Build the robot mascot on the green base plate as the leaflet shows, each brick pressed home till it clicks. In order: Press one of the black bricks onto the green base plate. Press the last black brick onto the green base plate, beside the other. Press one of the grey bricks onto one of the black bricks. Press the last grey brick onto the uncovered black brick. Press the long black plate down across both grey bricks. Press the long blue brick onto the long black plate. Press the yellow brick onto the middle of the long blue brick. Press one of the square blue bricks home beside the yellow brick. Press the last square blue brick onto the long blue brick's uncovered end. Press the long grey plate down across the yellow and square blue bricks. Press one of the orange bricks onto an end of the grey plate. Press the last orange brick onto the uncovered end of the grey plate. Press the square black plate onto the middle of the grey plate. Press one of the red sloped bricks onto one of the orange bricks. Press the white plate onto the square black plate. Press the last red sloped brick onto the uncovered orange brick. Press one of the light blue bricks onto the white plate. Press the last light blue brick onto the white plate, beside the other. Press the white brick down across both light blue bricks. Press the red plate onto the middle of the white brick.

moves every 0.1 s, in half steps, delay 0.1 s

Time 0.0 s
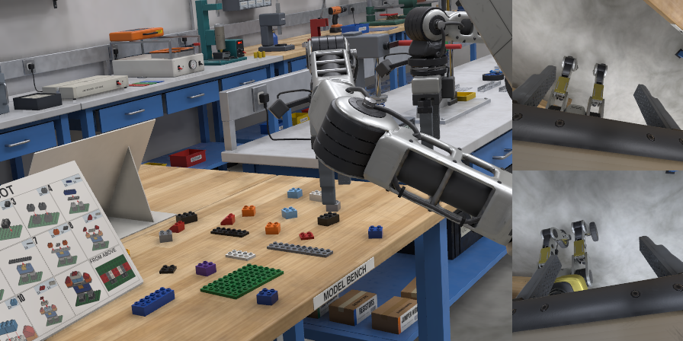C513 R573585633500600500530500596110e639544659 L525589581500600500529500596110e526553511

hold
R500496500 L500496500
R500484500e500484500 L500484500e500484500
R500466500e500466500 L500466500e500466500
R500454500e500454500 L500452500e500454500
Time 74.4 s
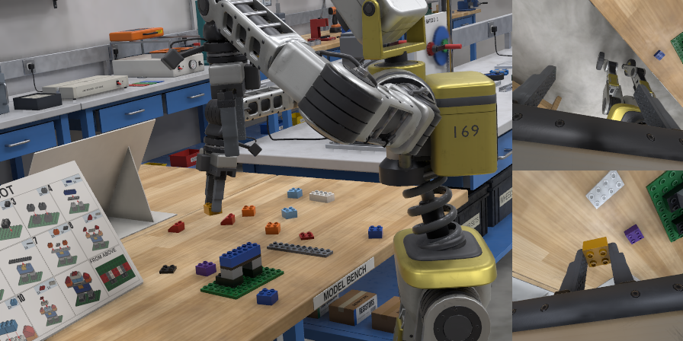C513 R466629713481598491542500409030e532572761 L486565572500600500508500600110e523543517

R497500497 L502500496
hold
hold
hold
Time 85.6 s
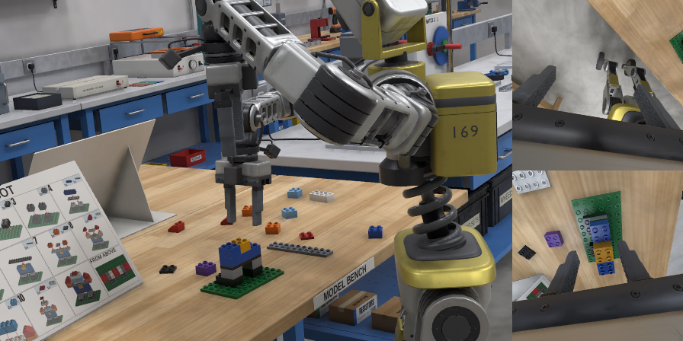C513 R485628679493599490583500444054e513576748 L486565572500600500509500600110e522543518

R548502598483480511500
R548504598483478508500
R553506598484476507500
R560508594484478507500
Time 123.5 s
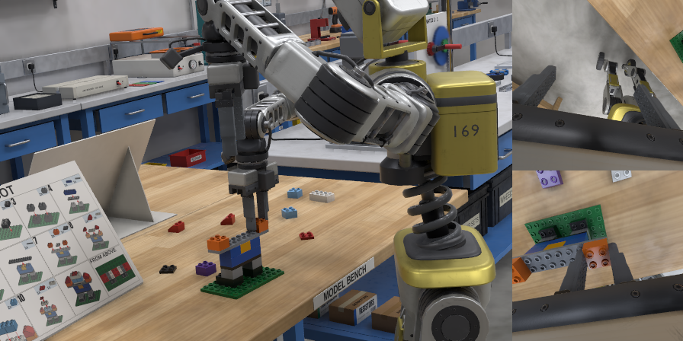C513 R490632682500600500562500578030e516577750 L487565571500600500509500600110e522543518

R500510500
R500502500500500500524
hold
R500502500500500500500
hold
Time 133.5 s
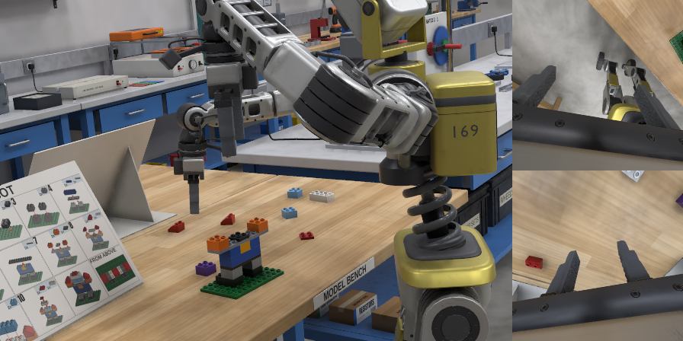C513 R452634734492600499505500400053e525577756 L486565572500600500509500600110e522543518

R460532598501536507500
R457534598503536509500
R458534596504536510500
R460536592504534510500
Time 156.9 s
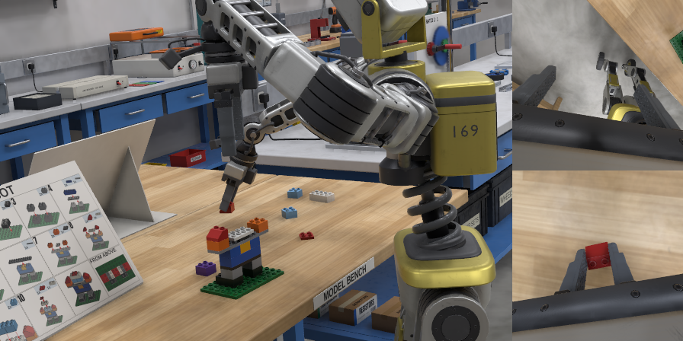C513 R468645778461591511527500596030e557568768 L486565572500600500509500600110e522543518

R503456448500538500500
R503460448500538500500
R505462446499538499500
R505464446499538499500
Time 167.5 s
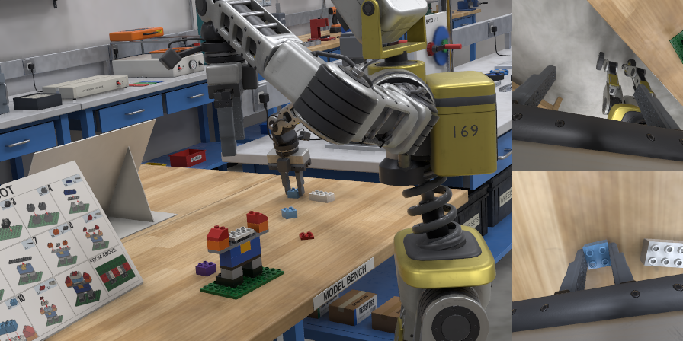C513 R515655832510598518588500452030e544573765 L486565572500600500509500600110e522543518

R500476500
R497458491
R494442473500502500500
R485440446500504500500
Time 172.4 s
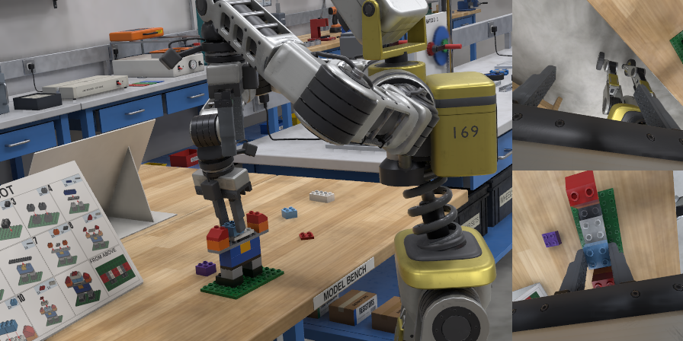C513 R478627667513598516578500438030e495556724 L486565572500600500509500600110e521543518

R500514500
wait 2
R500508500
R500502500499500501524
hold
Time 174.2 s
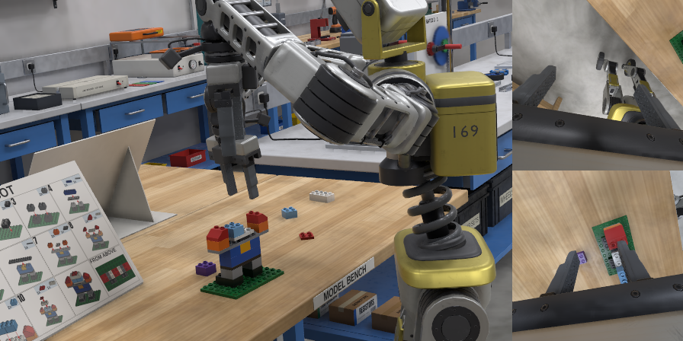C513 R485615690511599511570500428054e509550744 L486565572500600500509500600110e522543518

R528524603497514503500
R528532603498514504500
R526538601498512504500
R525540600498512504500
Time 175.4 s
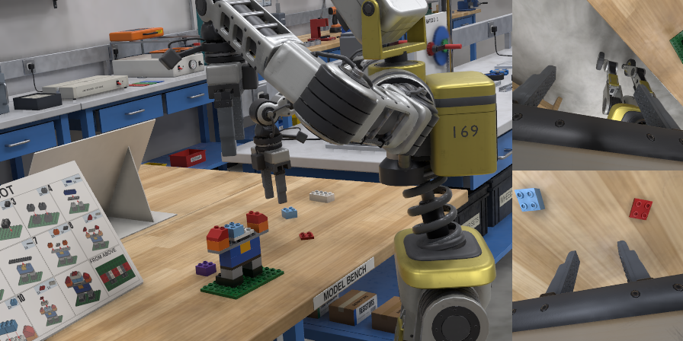C513 R502638754505600502545499411054e566564768 L486565572500600500509500600110e522543518

R525536600498512504500e530506494
R524534593498512504500e520508495
R520530583498512504500e514504498
R516524564500510503500e503504497
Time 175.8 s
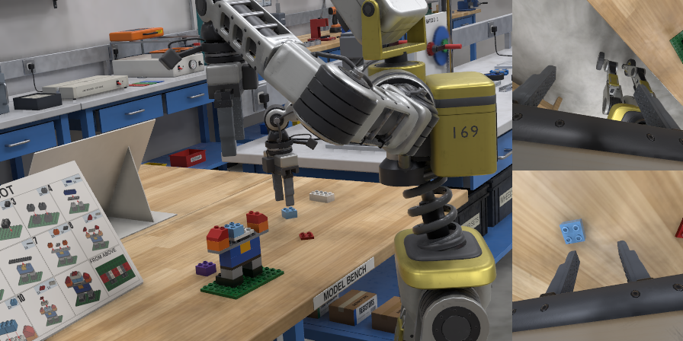C513 R507646775502600500537499407054e573565767 L486565572500600500509500600110e522543518

R513518546500506503500
R503508524
R503502509
hold
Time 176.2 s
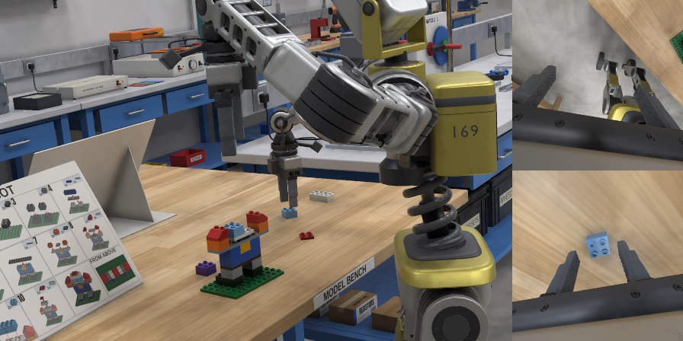C513 R509649783500600499533499406054e574566767 L486565572500600500509500600110e522543518

hold
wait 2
R500514497500502500493
R500528497500502500492
R500534497
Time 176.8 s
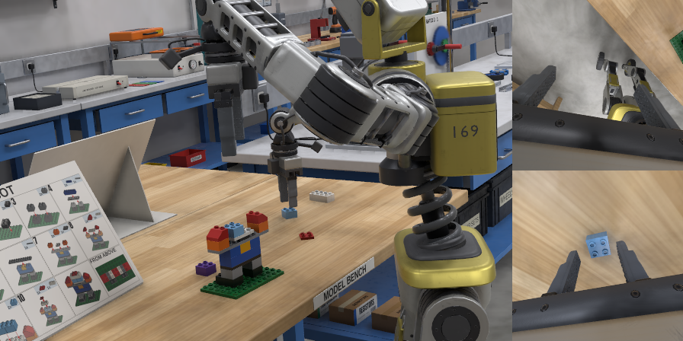C513 R509651783500600500533500405046e572565767 L486565571500600500509500600110e522543518

R500530500
R500518500
hold
hold
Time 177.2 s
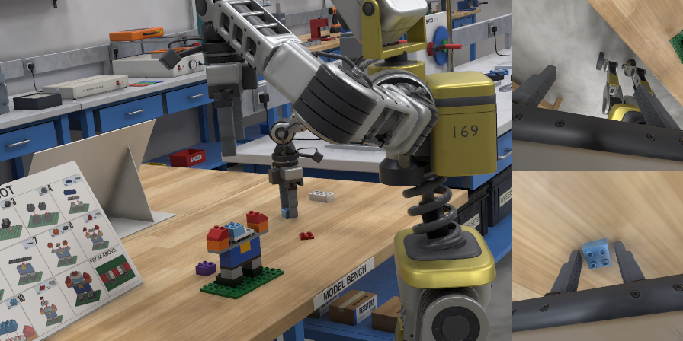C513 R509656783500600500533500405046e570565768 L486565572500600500509500600110e522543518

R500500500500500500460
R500500500500500500460
R500500500500500500460
R500500500500500500490
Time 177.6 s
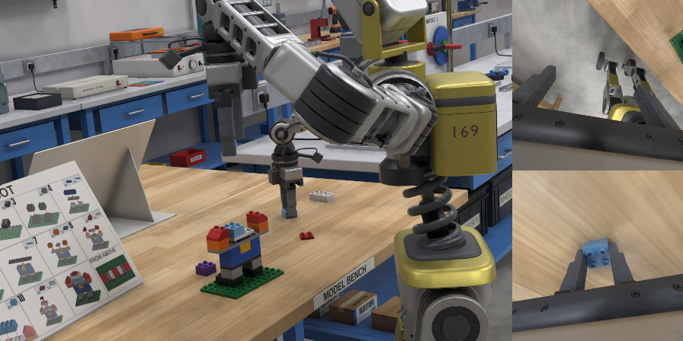C513 R509656783500600500533500405030e570565768 L486565572500600500509500600110e522543518

R500500500500500500490
R500500500500500500490
R500498500
R500486500
R499470499
R498450486500498500500
R494436467500494500500
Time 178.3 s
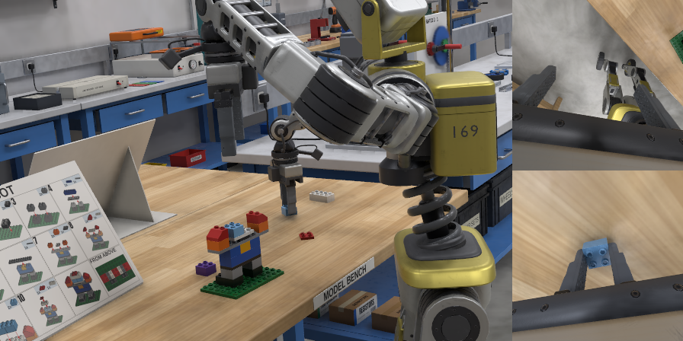C513 R509651782500600500533500406030e573565767 L486565572500600500509500600110e522543518

R488438440500492500500
R480446417501490499500
R478454406500486497500
R477458402499486499500
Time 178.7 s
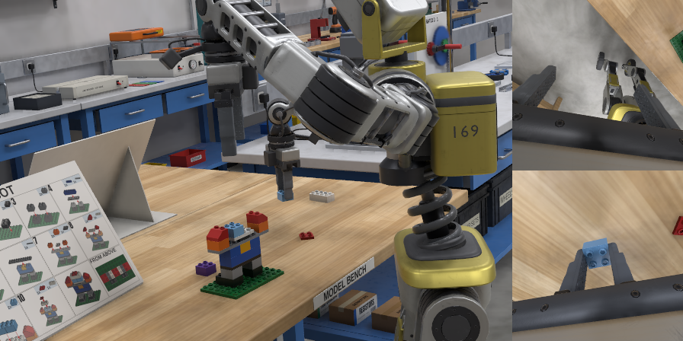C513 R507640771500600501538501407030e576565767 L486565572500600500509500600110e522543518

R477462402497486500500
R477462402499486501500
R477462402500486500500
R477462402500486500500
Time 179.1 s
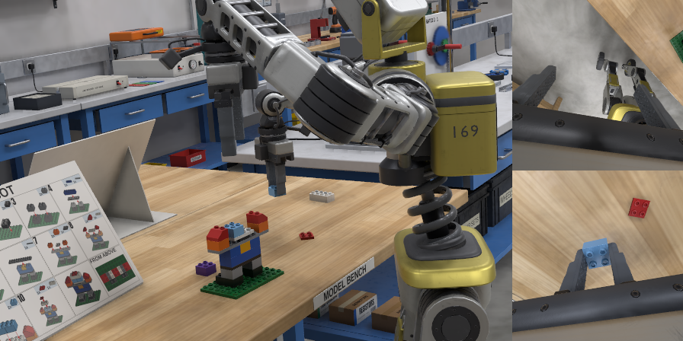C513 R502631750500600500547500412030e571564768 L486565572500600500509500600110e522543518

R477462402499486499500
R477460402499484499500
R478460403499484499500e420474493 Le499500501
R478462403499484501500
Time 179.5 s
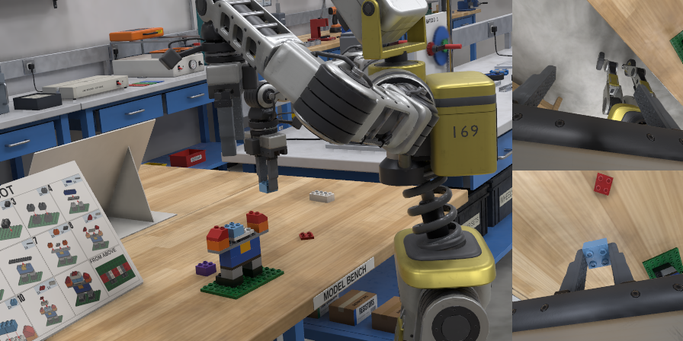C513 R497623729500600500557500418030e557562768 L486565572500600500509500600110e522543518

R477464402499484501500
R478468397499484499500
R475476397499484499500
R475486397500484500500e400470448
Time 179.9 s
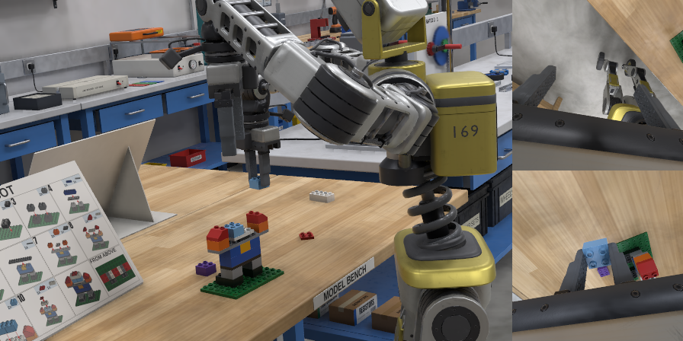C513 R491614705500600500567500426030e532554761 L486565572500600500509500600110e521543518

R474498396499484501500e403474440
R474506396499484501500e408484433
R475518403499486501500e416496431
R480532417499490501500
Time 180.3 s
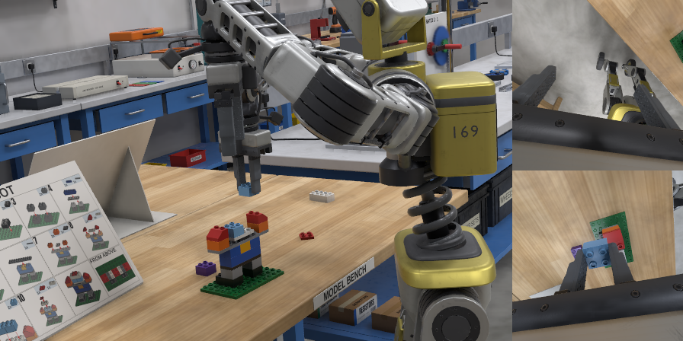C513 R486614683500600500575500434030e512550747 L486565572500600500509500600110e521543518

R488542449499494501500
R496546479
R499540496
R499530501500500500500
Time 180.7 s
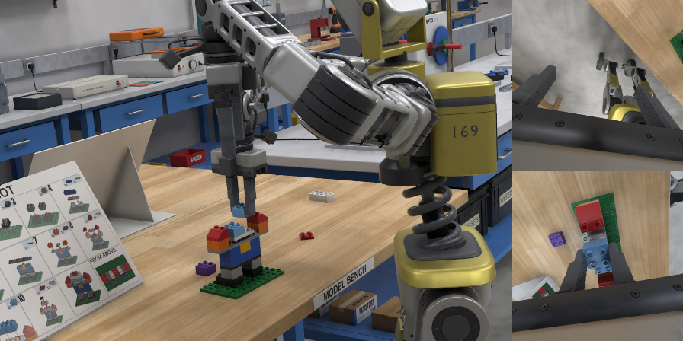C513 R484623674500600500578500437030e505554741 L486565572500600500509500600110e521543518

R499518501
R500508500
hold
hold
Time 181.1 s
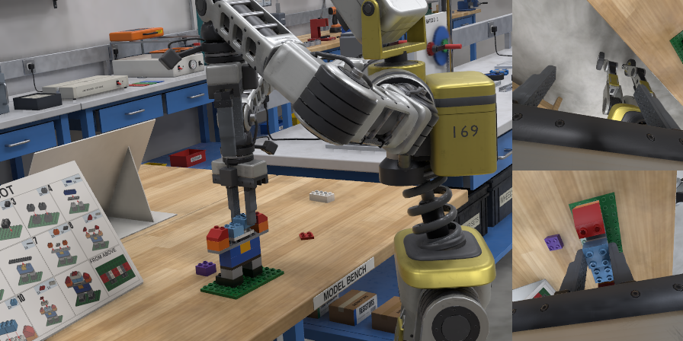C513 R484626674500600500578500437030e505556741 L486565572500600500509500600110e521543518

hold
R497500497
R495502494
hold
hold
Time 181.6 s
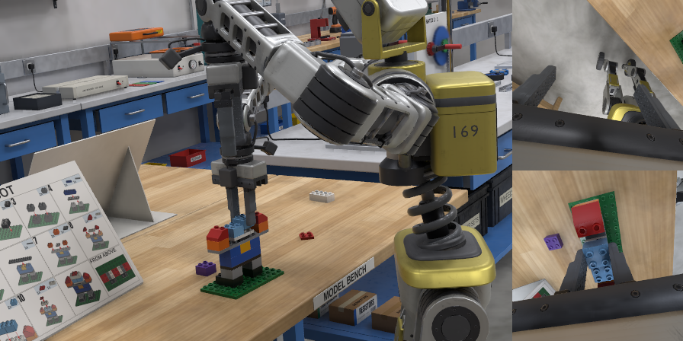C513 R483627673500600500578500437030e504556740 L486565572500600500509500600110e521543518

R500502500
R500504500
R500506500
R500508500
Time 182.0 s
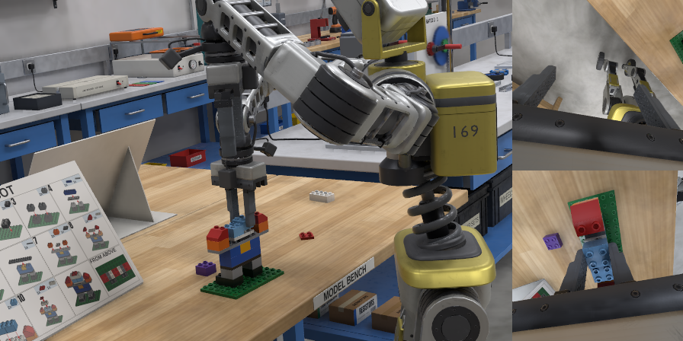C513 R483627673500600500578500437030e504556740 L486565572500600500509500600110e521543518

R500514500
R500520500
hold
hold
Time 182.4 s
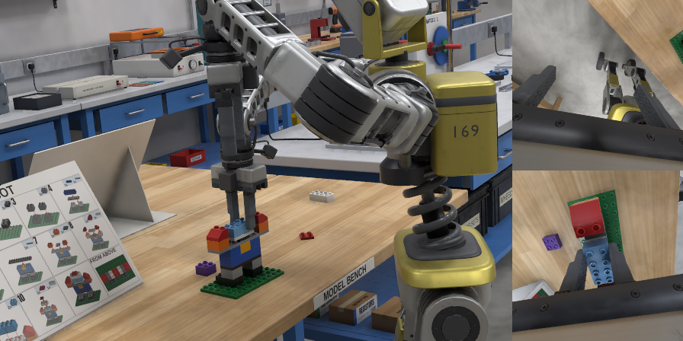C513 R483629673500600500578500437030e504557740 L487565572500600500509500600110e522543518

hold
R500508500
R500502500499500499524
hold
R500500500
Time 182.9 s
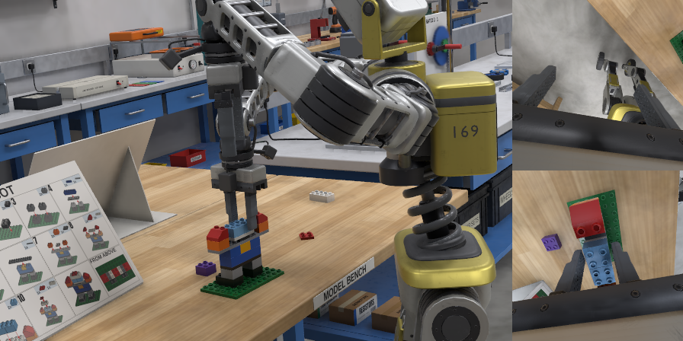C513 R483629673500600500578500437054e504557740 L486565571500600500509500600110e521543518

hold
R500496500
R500486500
R501472504
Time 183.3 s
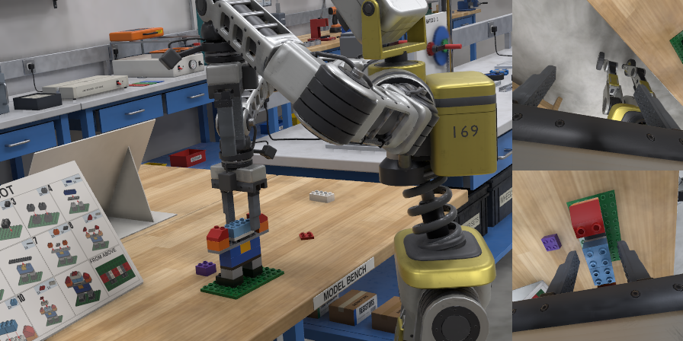C513 R483628673500600500578499437054e504557740 L486565572500600500509500600110e521543518

R508454520501500501505
R516446540500500500511
R526456569500502500500e562478557
R534474589500502500508e582488571
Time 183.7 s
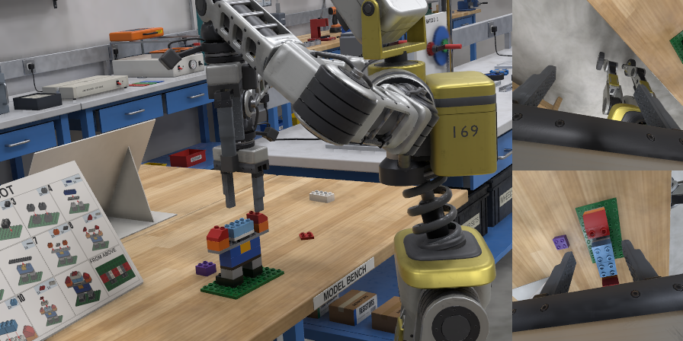C513 R485619679500600499578500437065e509553744 L486565571500600500509500600110e521543518

R540486599501502499500
R539490600501502499507
R539496600
R537500602501502499506
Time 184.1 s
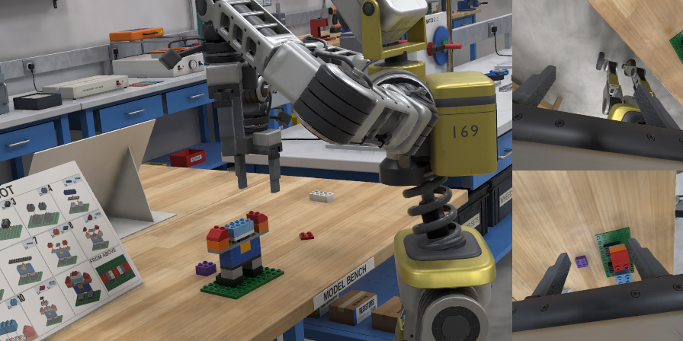C513 R493615700500600500577500436080e528553759 L486565572500600500509500600110e521543518

R539504603
R537508602500502500500
R536514600500502500500
R535518602
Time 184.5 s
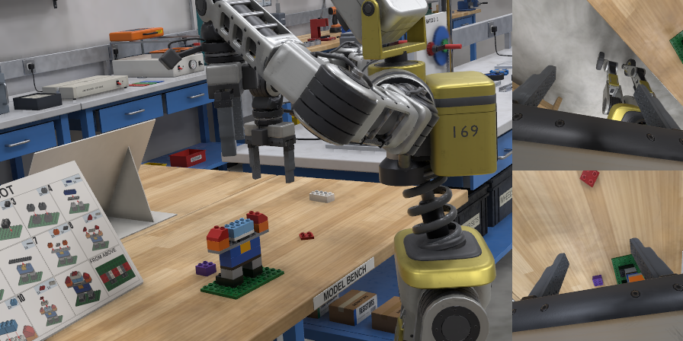C513 R501617721500600499576500435086e554560767 L486565572500600500509500600110e522543518

R533524600
R532530599501502499500e582526489
R532532599
R531534597
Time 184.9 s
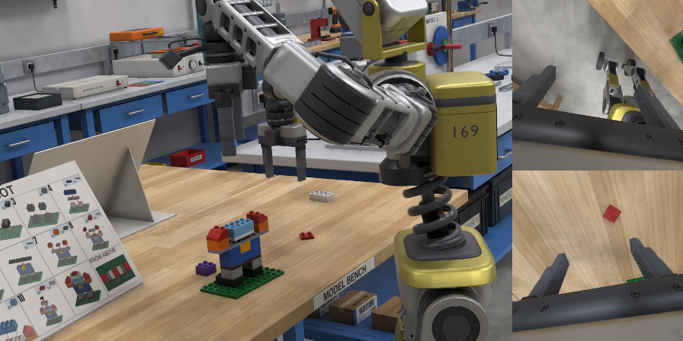C513 R509623745500600499575499434086e578567766 L486565572500600500509500600110e522543518

R531536597501502501500
R531534597e546514485
R531534597501502499500
R531536597501502499500
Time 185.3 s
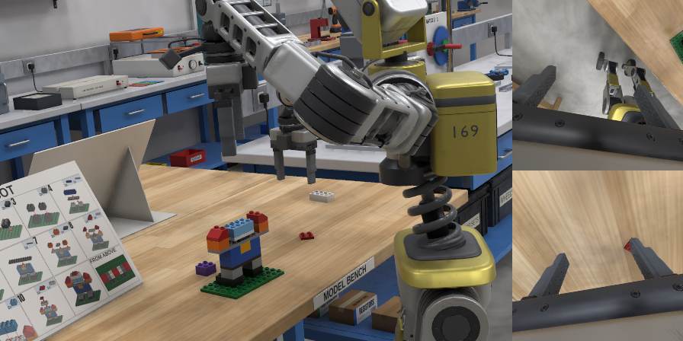C513 R516630766500600499574500433086e588569763 L486565572500600500509500600110e522543518

R532536596
R532534596501502501500e510502496
R533534597501504501500e501508499
R531536597e491506503
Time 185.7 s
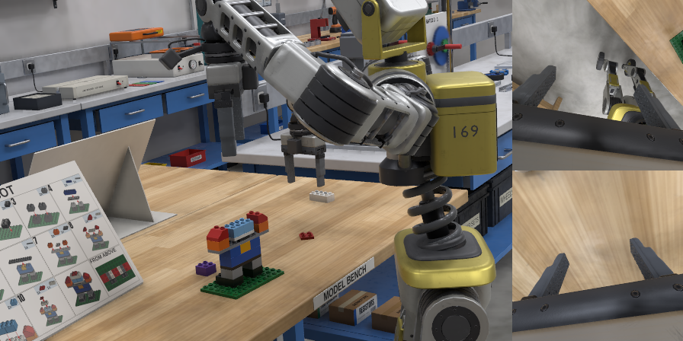C513 R523638787500600499573500432086e590569763 L486565571500600500509500600110e521543518

R531534597501502499500e481500506
R529534596501502499500
R527530587
R526528577501502501500
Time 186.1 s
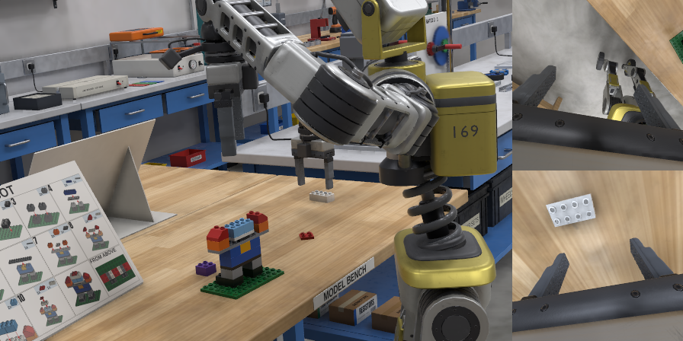C513 R530645807500600499572499431086e584569765 L486565572500600500509500600110e522543518

R519522562
R513514546
R505506523
R501502507501502499500
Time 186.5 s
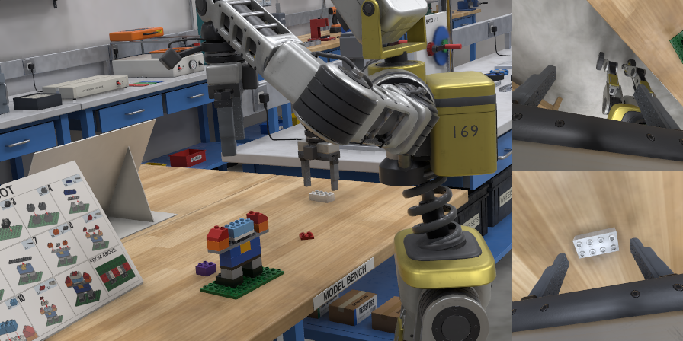C513 R533649816500600500572500430086e578568766 L486565572500600500509500600110e521543518

hold
hold
R500514500500500500493
R501528499500500500492
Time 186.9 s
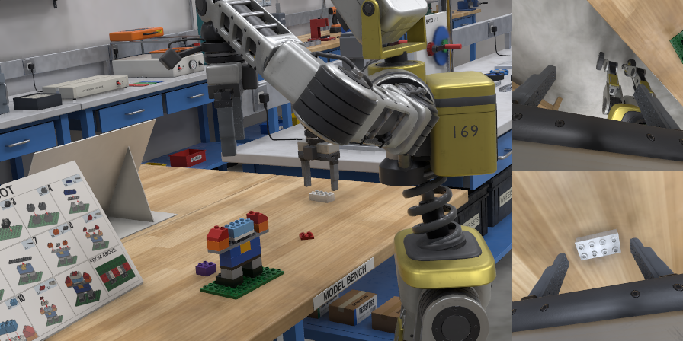C513 R533650816500600500571500430081e577567766 L486565571500600500509500600110e521543518

R501532499e479490506
R500528500e477488505
R500518500
hold
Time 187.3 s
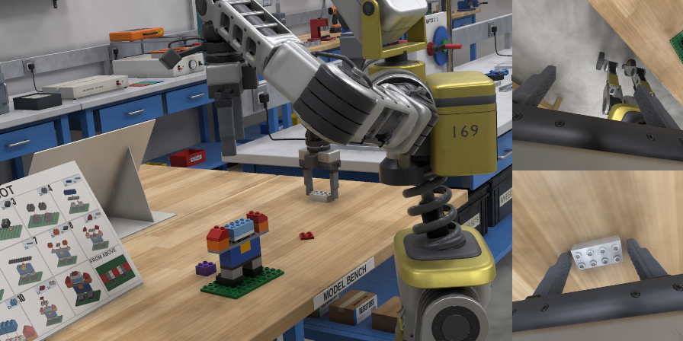C513 R533655816500600500571500430078e573566767 L486565572500600500509500600110e521543518

hold
R500500500500500500460
R500500500500500500460
R500500500500500500460
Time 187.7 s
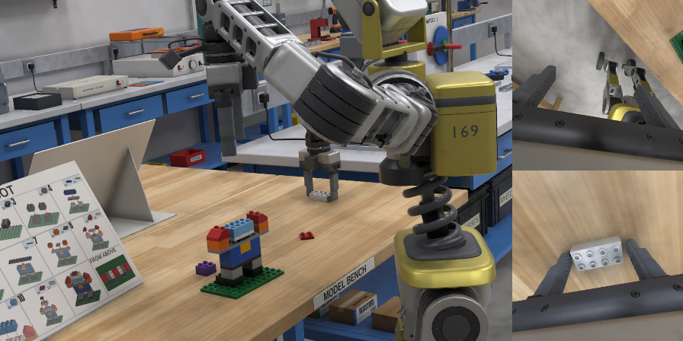C513 R533656816500600500571500430063e573566767 L486565572500600500509500600110e521543518

R500500500500500500490
R499500499500500500490
R499500499500500500490
R500498500
R501484501
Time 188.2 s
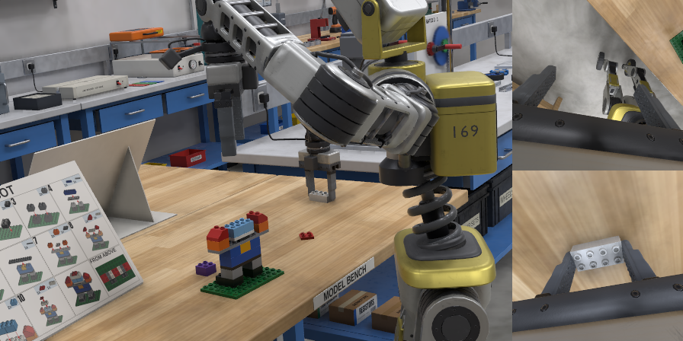C513 R533656816500600500571500430062e573566767 L486565572500600500509500600110e521543518

R500468497
R494450479499494501500e538492494
R486438458499488501500
R477440434500478500500
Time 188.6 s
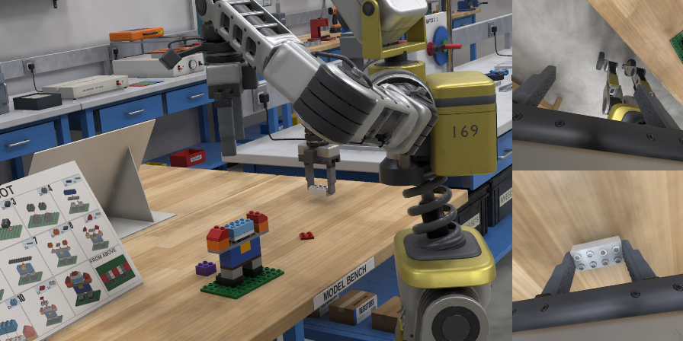C513 R532648813500600500573500432062e580565766 L486565572500600500509500600110e522543518

R469450414501470499500
R465458401499466499500
R464462397497466500500
R464464397497466500500e514504495
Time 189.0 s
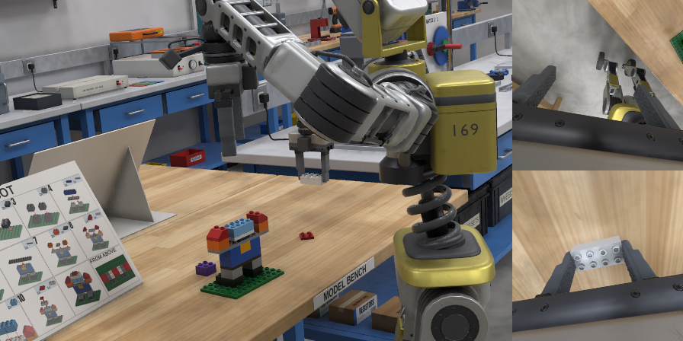C513 R526638798500600501584500446062e587564764 L486565572500600500509500600110e522543518

R464464397499466499500
R464464397499466499500
R464464397497466500500
R464464397497464500500
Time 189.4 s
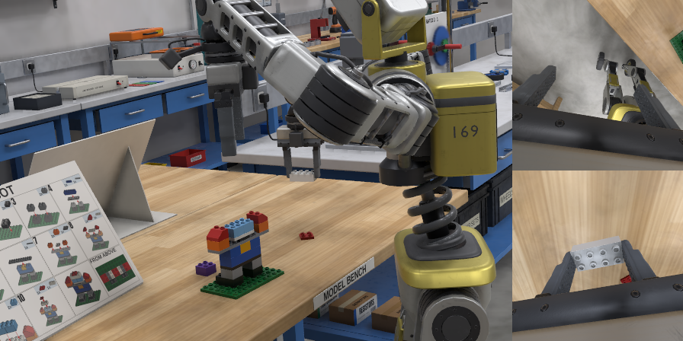C513 R519630776500600501595500469062e589564763 L486565572500600500509500600110e521543518

R464464397499464499500
R464462397500466500500
R464462400499466501500
R464462400497466500500
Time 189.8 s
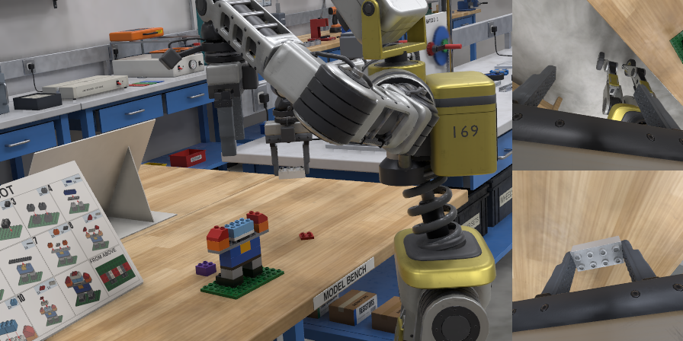C513 R510621752500600501600500497062e579563766 L486565572500600500509500600110e521543518

R463464398499466499500
R461468397500466500500
R463474395500466500500
R463480395500466500500e393488496 Le499500501
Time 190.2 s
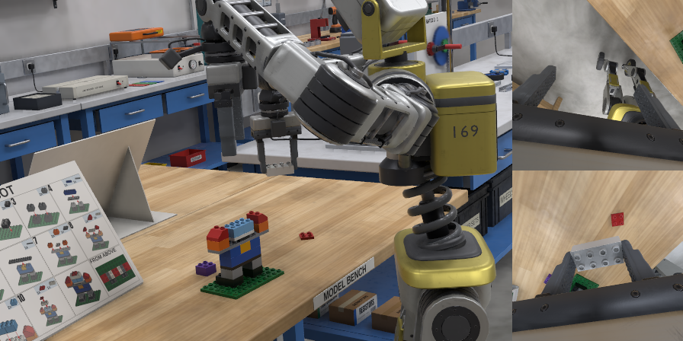C513 R503614733500600501598500520062e566562768 L486565572500600500509500600110e521543518

R463484395499466499500
R461490394497466500500
R461498391499466501500
R461504394499466501500
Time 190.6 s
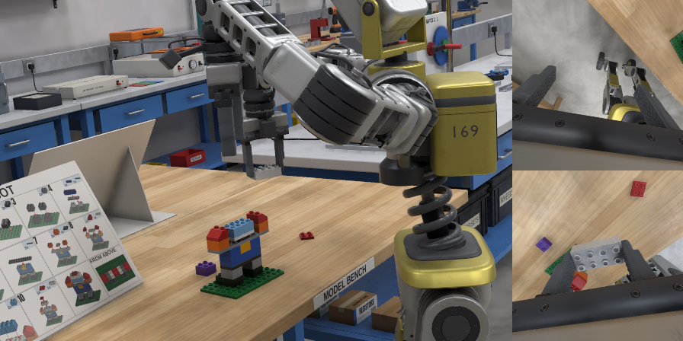C513 R494611708500600500588500547062e535559763 L486565572500600500509500600110e521543518

R461510394499466501500e389492440
R461516394499466501500e396494433
R463520395500468500500
R465526401497470500500
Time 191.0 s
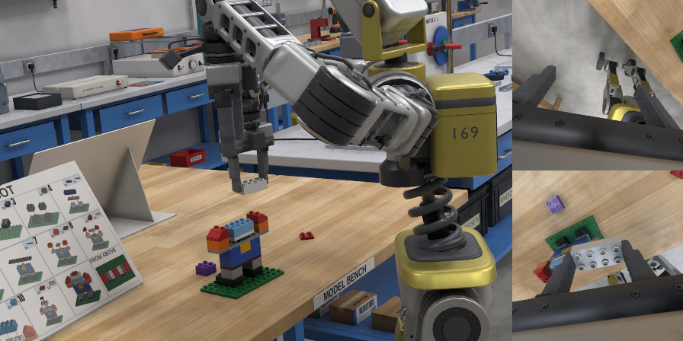C513 R487613688500600501576500565062e517558753 L486565572500600500509500600110e521544518

R470534415497474500500
R479534448499484501500
R491530478
R497520497500498500500
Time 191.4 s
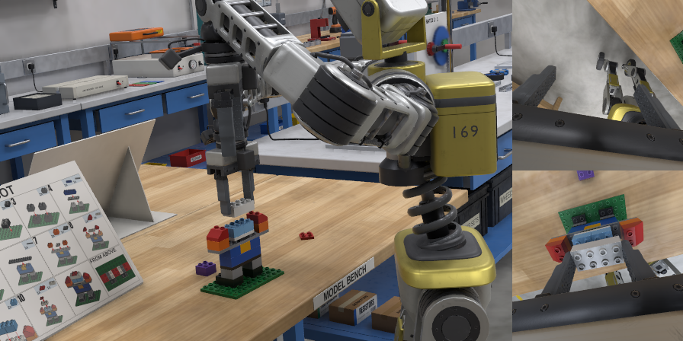C513 R481619670500600500563500578062e503561739 L486565571500600500509500600110e521543518

R500510500
hold
hold
hold
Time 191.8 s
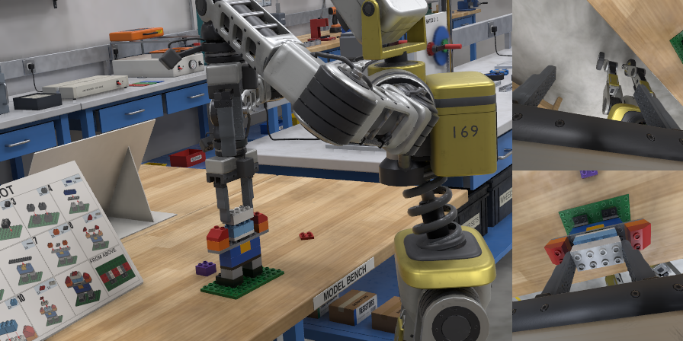C513 R481622670500600500562500578062e503563738 L486565572500600500509500600110e521543518

R499500501
R496502501
R497504500500502500500
hold
R500504500
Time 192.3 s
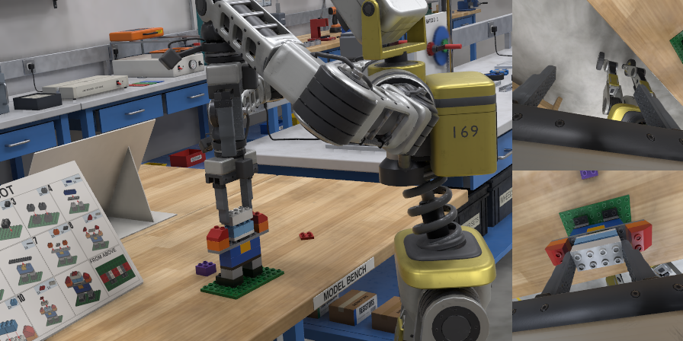C513 R480622670500600500563500578062e503563738 L486565572500600500509500600110e521543518

R500506500
R500508500
R500510500
R500520500
R500528500500500500500
